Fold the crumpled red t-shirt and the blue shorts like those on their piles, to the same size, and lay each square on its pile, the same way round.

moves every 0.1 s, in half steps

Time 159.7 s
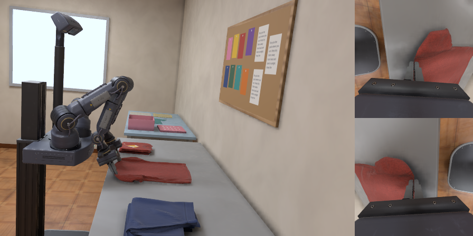C510 R429666649547588506412547489003e423540657 L421666711547588506588453510002e421541709

hold
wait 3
R500498500500500500510 L500498500500500500510
R500496500500500500514 L500496500500500500514
R500494500 L500494500
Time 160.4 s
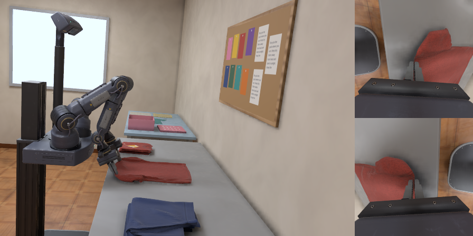C510 R429665649547588506412547489012e423539657 L422665712547588506588453510003e420540709

R498494499500500500519 L500494500500500500522
hold
R500496500 L500496500
hold
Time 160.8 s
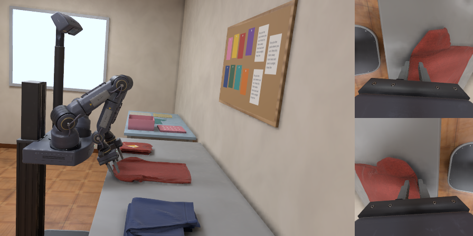C510 R429665649547588506412547489024e423538656 L422665712546588506588453510024e419539709

R497496500 L497496500
R493486499499500504500 L493486499499500504500
R489472498498500509505 L489472498498500509505
R486460498498500514500 L486460498498500514500
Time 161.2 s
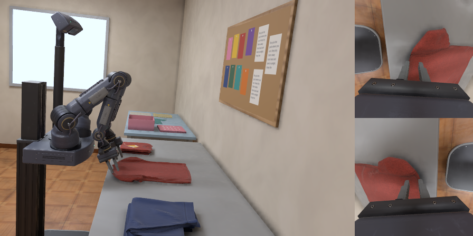C510 R428661649543590505410543489026e419533654 L420661712543590505590457511025e416534711

R487452497498502517506 L486452501498498517506
R491448495500508518500 L490446502497494519500
R495446493500514518500 L493446505496488517500
R504448493500518518500 L502448507496480517500
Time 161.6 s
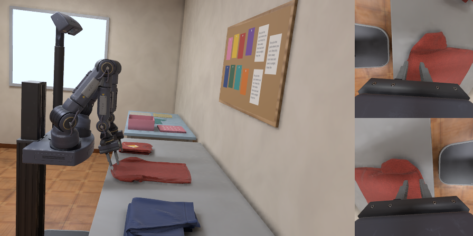C510 R427650648531595502405531495030e405518646 L419650712530595505594469517030e399518712

R512448492501522517500 L509450511494476516500
R520452489503524515500 L519452511493476515500
R527452487503524515500 L525452517493476515500
R538454483501524517500 L533452520494476516500e463498439
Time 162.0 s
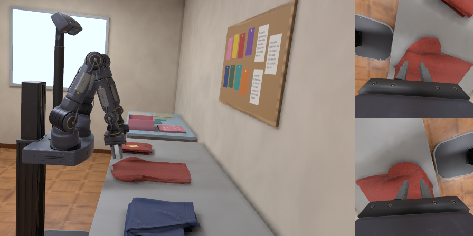C510 R432640645519598500403519512030e391510646 L424640715519598504592481535030e384511704

R545456481501524517500 L537458524494476516500e488508450
R552460479503524515500 L546460529495476515500
R559462477503524515500e519512511 L553462533495478515500
R562468477503522515500e534518513 L556468533495478515500
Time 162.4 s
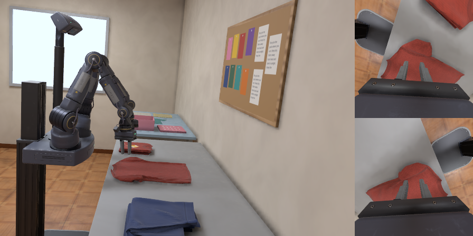C510 R444631641508600499405507529030e390511648 L435631721507600502586493550030e384513696

R560474480501518514500 L553476530495480512500
R553480482501516511500 L547480528496484510500
R539486486500512506500 L535486520498488509500
R521492491500506503500 L519492511
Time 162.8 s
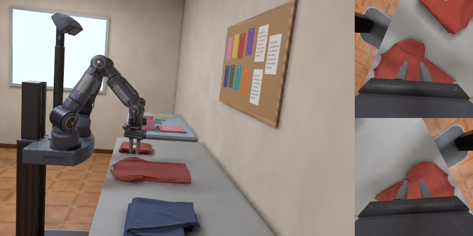C510 R455628637501600500408501539030e398515649 L444628726500600500580500560030e392517696

R505498497
L497498500
hold
B501500500
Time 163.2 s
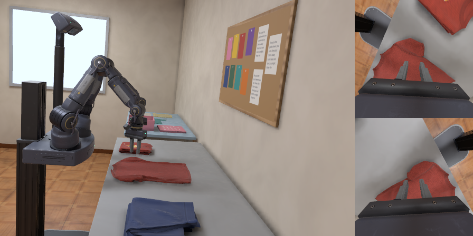C510 R455628637500600500408500539030e399515649 L444628727500600500580500560030e393518697

B509499500
B524497500
B539495499
B549494499
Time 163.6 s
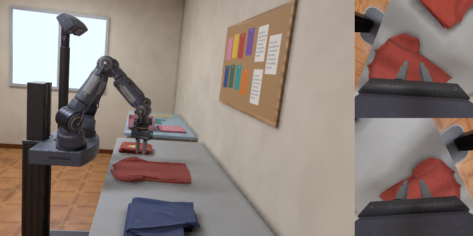C510 R466628637500600500408501539030e408515649 L455628726500600500580500560030e402518697

B550493499
B542494499
B527496499
hold
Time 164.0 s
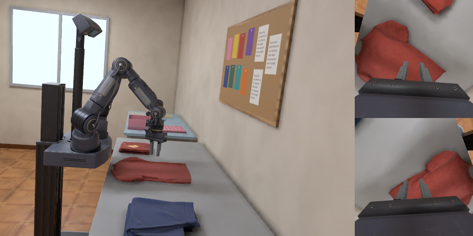C510 R482628636500600500408500540030e425515649 L472628726499600500580500559030e419517696

hold
hold
hold
hold
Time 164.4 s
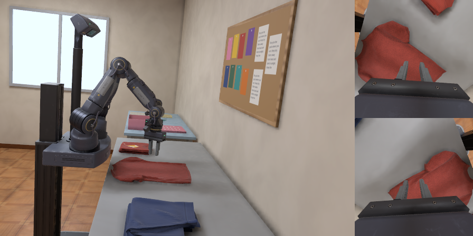C510 R481628636500600500408500540030e425515649 L471628726500600500580500559030e419517696

hold
hold
R504502514501504498500 L493502502500496500500
R512508532503508497500 L489508504500490500500
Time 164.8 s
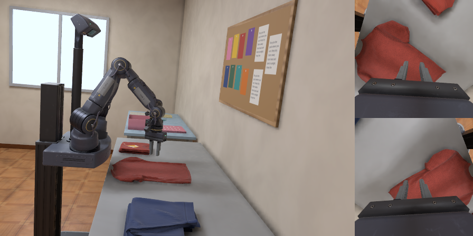C510 R482628638501600500409501541030e425516649 L470628726500600500579500561030e420518696

R519516548501512496500 L482514506500484500500
R525518559502516494500 L478518507497482500500
R529520570504518493500 L475520507497478500500
R532522576505520491500e509534550 L475522507497476500500
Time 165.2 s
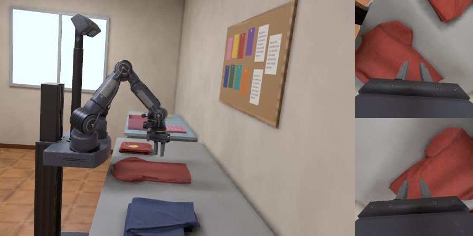C510 R488633651505600502414503552030e427520656 L466632727499600499570501572030e421518697

R534524580505520491500 L472524508500476500500
R534524580505520491500 L471524509500476500503
R534524580507520492500 L472522508499474502500
R534524580507522492500 L472522508497474500500
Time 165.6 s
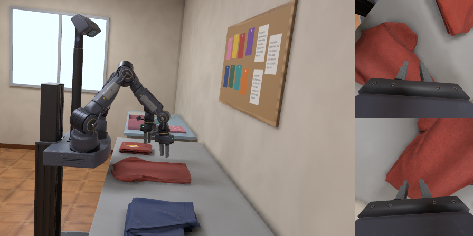C510 R496638668511599504423506564030e429528667 L461638729499600498555502583033e422519697

R535524578505522491500e510540538 L472524508497476500500
R534524580505520491500e508542536 L472524508499476502500e512500523
R534524577505520491500e507548541 L472524508499476502500e512500523
R534524580505520491500 L472522508500476500500
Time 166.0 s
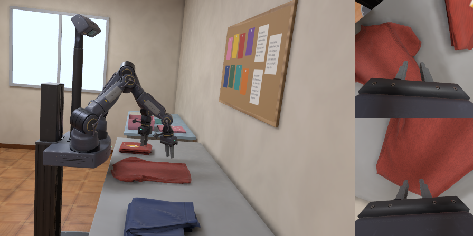C510 R504644685518598505435508575030e430537676 L455643731499600496539504592033e425519701

R533524578505522491500 L469522508500474500500
R534522577507522492500 L472522508497474500500
R534522577505520491500 L474524506497476500500
R535524578505520491500 L472524508499476502503
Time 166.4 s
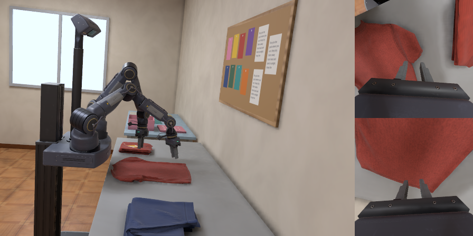C510 R511649702524597505448509585030e431550684 L450648733500600495522505597033e427520705

R534524577504520493500 L472522508500476500500
R535524575507520492500 L472522508500476500500
R535522575505520491500 L474524506497476500500
R534522574505522491500 L474522506497476500500
